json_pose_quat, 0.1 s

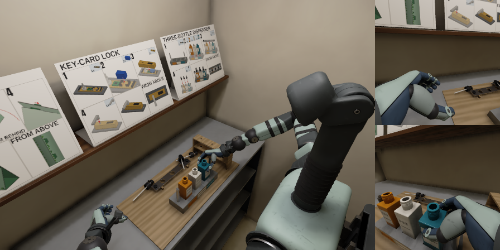R 486 -170 112, -2 77 -64, 100 2 0, 39, tips 13 12 105, 18 64 105, 4 64 105, -10 64 102. L 513 276 228, 11 -76 -64, -99 -14 0, 55, tips 12 -6 105, 18 -73 106, 3 -73 105, -11 -73 102. Base. Camera 54 450 866, 54 -63 -56, -76 -65 -1
{"right": {"position": [0.486, -0.170, 0.112], "rotation": [0.304, -0.632, -0.648, -0.297], "gripper": 0.039, "thumb": [0.013, 0.012, 0.105], "index": [0.018, 0.064, 0.105], "middle": [0.004, 0.064, 0.105], "ring": [-0.010, 0.064, 0.102]}, "left": {"position": [0.513, 0.276, 0.228], "rotation": [0.277, 0.684, -0.592, 0.323], "gripper": 0.055, "thumb": [0.012, -0.006, 0.105], "index": [0.018, -0.073, 0.106], "middle": [0.003, -0.073, 0.105], "ring": [-0.011, -0.073, 0.102]}, "base": [0.000, 0.000, 0.000]}

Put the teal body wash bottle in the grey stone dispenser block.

{"right": {"position": [0.486, -0.170, 0.111], "gripper": 0.024, "thumb": [0.015, 0.045, 0.095], "index": [0.018, 0.046, 0.101], "middle": [0.004, 0.052, 0.102], "ring": [-0.010, 0.060, 0.101]}, "left": {"gripper": 0.058, "thumb": [0.012, -0.004, 0.105], "index": [0.018, -0.076, 0.106], "middle": [0.004, -0.074, 0.105], "ring": [-0.011, -0.071, 0.102]}}
